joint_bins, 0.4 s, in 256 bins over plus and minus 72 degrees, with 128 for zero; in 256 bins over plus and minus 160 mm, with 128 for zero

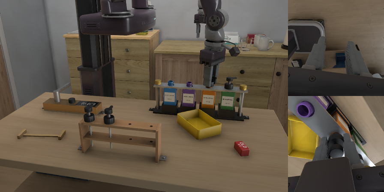R joints 13 40 36 79 1 26 -167, 451 -275 137, -3 2 -100, 46 89 0, 29. L joints 30 24 36 99 0 21 -130, 364 368 202, 0 0 -100, 99 -17 0, 39. Torso joints 845. Base. Camera 482 -1217 453, -27 89 -38, 96 29 -2

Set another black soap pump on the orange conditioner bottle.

129 129 127 127 128 129 127 65 128 128 128 128 128 128 128 104 128 128 128 128
